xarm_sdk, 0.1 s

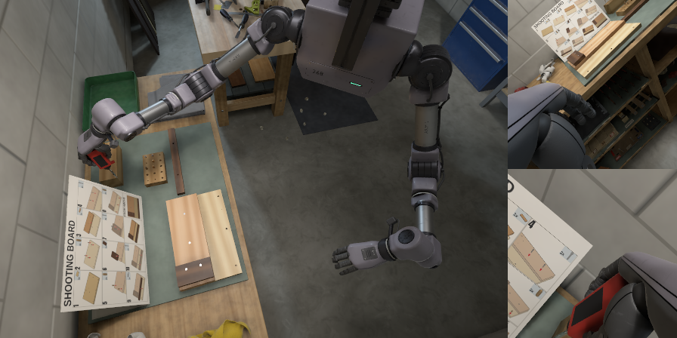R 550 -662 255, 0 -2 -100, 67 -74 1, 35, tips 6 23 123, 23 72 125, 5 75 126, -13 76 122, -32 68 110. L 488 250 161, 0 0 -100, -47 88 0, 88, tips 15 5 124, 25 -98 126, 5 -98 125, -15 -99 122, -38 -94 107. Base. Camera 817 17 1109, -46 -18 -87, -40 92 2
right.set_servo_cartesian([550.3, -662.0, 254.9, 179.1, 0.6, 42.1])
right.set_gripper_position(312)
right.move_thumb(5.5, 23.2, 122.8)
right.move_index(22.7, 71.5, 125.2)
right.move_middle(5.0, 75.4, 126.1)
right.move_ring(-13.3, 75.6, 121.7)
right.move_little(-32.5, 68.1, 109.8)
left.set_servo_cartesian([487.6, 249.8, 161.4, -179.9, -0.1, -152.1])
left.set_gripper_position(780)
left.move_thumb(14.8, 4.9, 124.2)
left.move_index(25.2, -98.1, 125.6)
left.move_middle(5.0, -98.2, 125.3)
left.move_ring(-15.4, -98.8, 121.8)
left.move_little(-37.9, -93.5, 107.3)
base.move(0.0, 0.0, 0.0)

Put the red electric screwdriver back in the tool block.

right.set_servo_cartesian([536.9, -706.5, 257.0, 179.0, 1.1, 35.2])
right.set_gripper_position(178)
right.move_thumb(11.9, 56.2, 111.4)
right.move_index(21.0, 51.6, 119.3)
right.move_middle(5.0, 61.6, 122.1)
right.move_ring(-12.3, 70.4, 120.8)
right.move_little(-32.3, 68.6, 109.7)
left.set_servo_cartesian([488.0, 249.5, 161.4, -179.9, -0.1, -152.1])
left.set_gripper_position(781)
left.move_thumb(15.4, 4.3, 124.6)
left.move_index(24.8, -97.6, 125.6)
left.move_middle(5.0, -98.4, 125.7)
left.move_ring(-15.0, -98.5, 121.7)
left.move_little(-38.6, -96.2, 105.9)
base.move(0.2, 0.0, 0.0)
